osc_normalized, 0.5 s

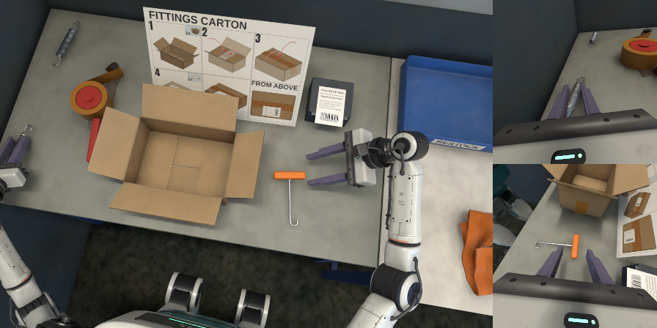R 557 -187 89, -14 63 -76, 98 22 0, 58. L 464 644 26, 82 28 -50, 33 -94 0, 28. Base. Camera 281 -76 995, 27 7 -96, 23 -97 0

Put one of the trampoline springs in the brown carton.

[0.000, 0.000, 0.000, 0.000, 0.000, 0.000, 0.09, 0.019, 0.009, -0.013, 0.005, -0.004, 0.000, 0.72, 0.000, 0.000, 0.000]
